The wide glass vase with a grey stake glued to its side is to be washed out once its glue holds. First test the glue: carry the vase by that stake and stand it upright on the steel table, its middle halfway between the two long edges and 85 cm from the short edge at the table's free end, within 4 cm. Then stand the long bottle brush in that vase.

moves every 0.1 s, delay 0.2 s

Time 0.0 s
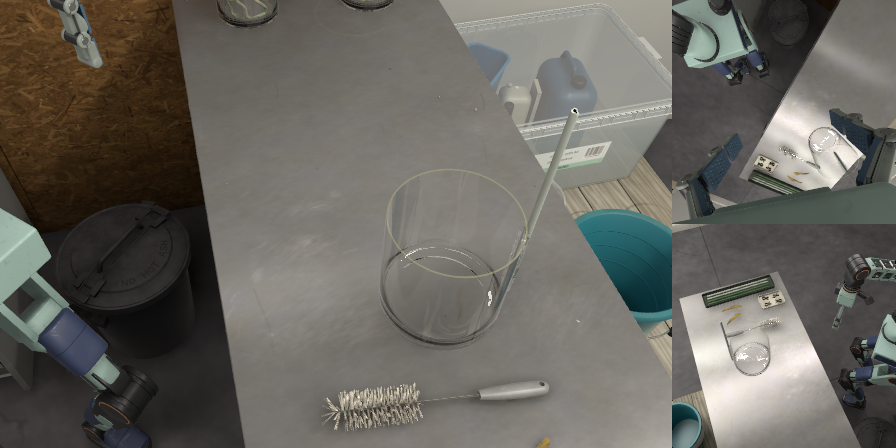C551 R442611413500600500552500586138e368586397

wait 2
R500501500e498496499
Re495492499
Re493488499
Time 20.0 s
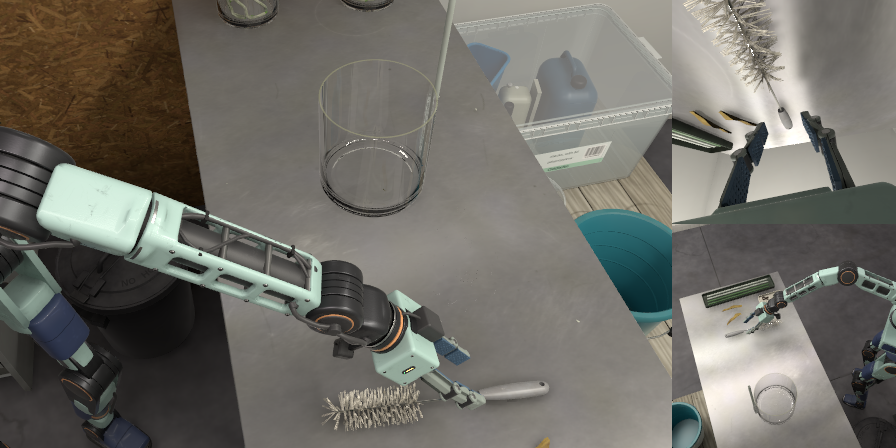C551 R544714356565576502484510598060e422616357

R514516501500500500486
R518520500
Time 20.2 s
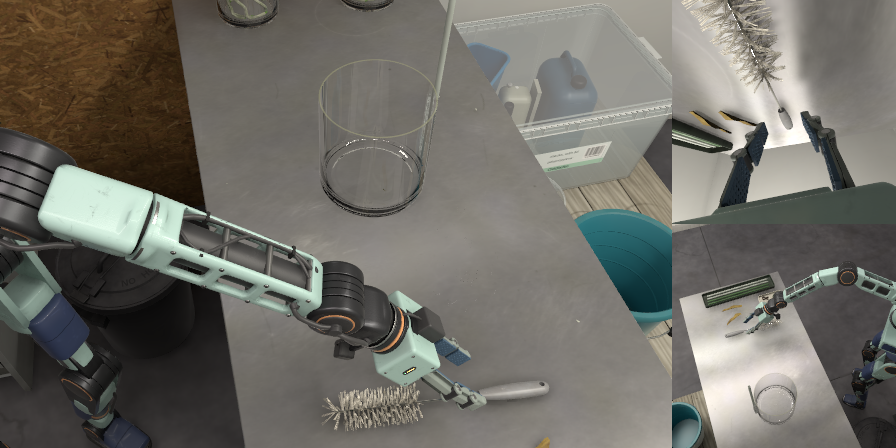C551 R545715356565576502484510598060e423619357

R518520499
R516518500
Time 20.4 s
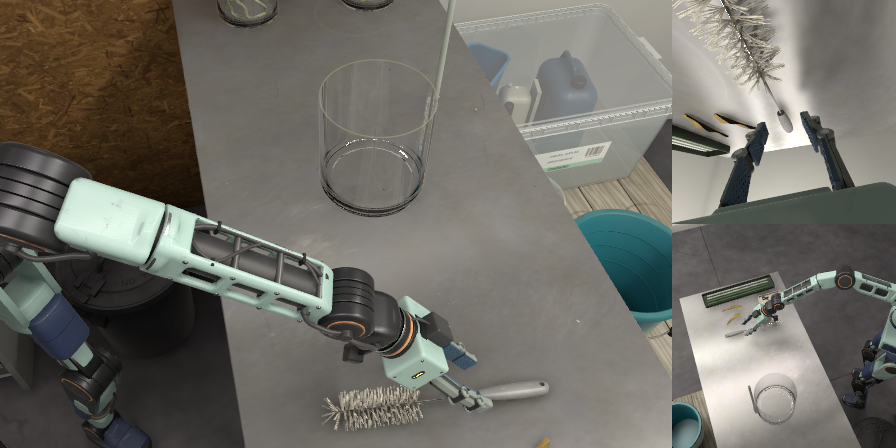C551 R549719356564577503484510598049e425626358

R513515500
R507508500
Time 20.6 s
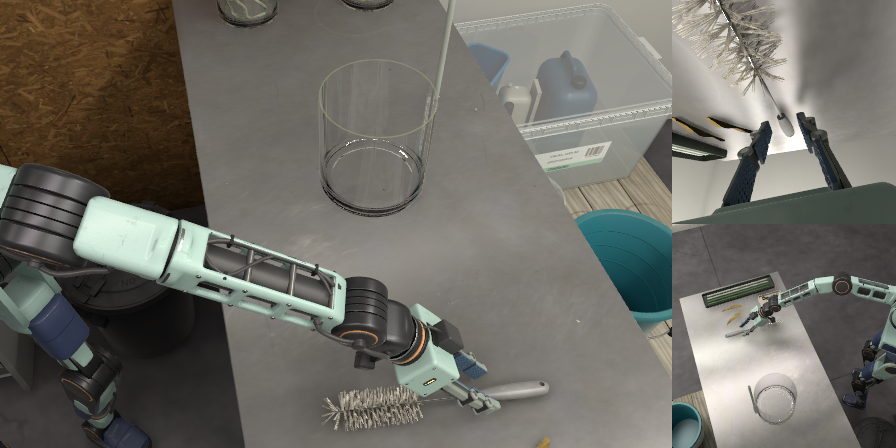C551 R552723356564577503484510598046e427635360

hold
R500501499500500499460
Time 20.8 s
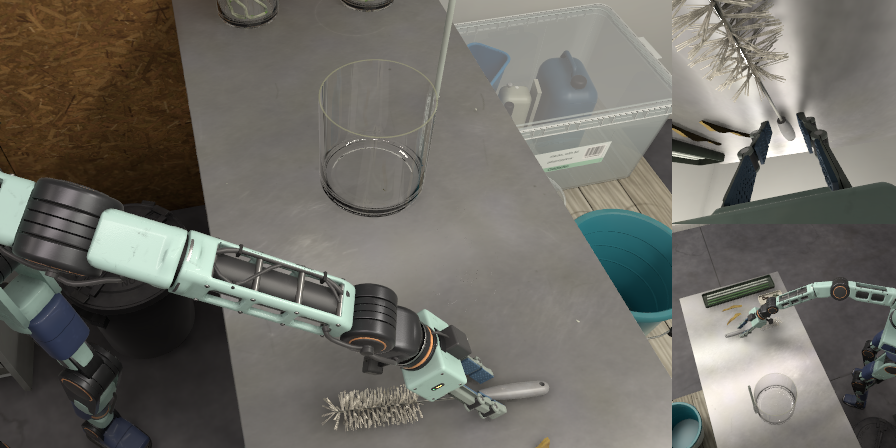C551 R554725356564577503484510598046e428639362

R501501499500500500460
R501501500499500500460
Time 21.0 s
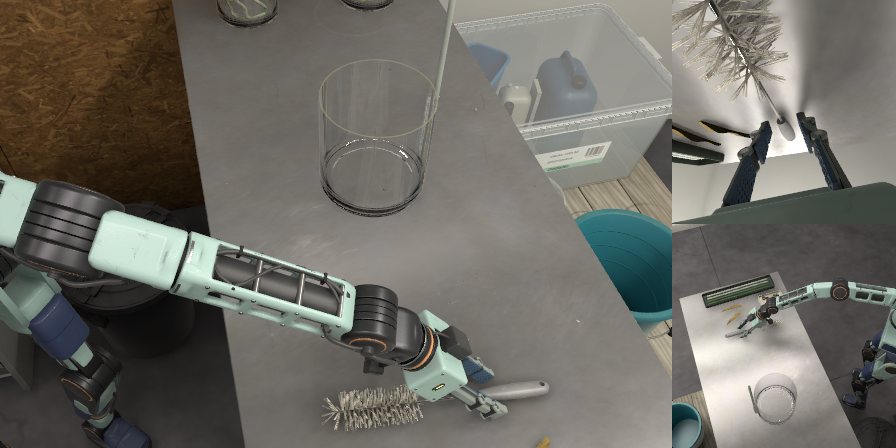C551 R554725356565576503484510598046e428639361

R500501501499500500460
R500500499
